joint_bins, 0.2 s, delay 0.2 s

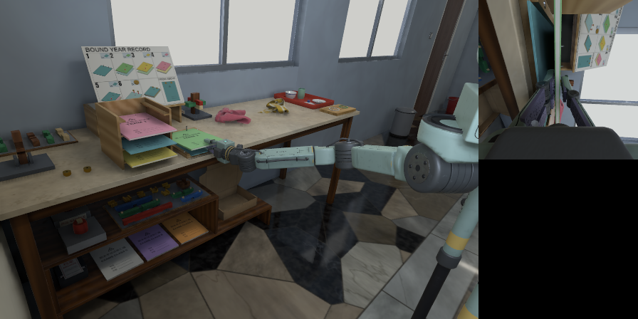R joints 57 71 -97 74 -25 -40 14, 1013 -257 39, 94 -34 -6, 6 -2 100, 11. Torso joints 618. Base. Camera 356 731 521, 41 -81 -42, -88 -48 6

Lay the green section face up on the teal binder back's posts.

128 135 126 130 147 128 119 51 128 128 128 128
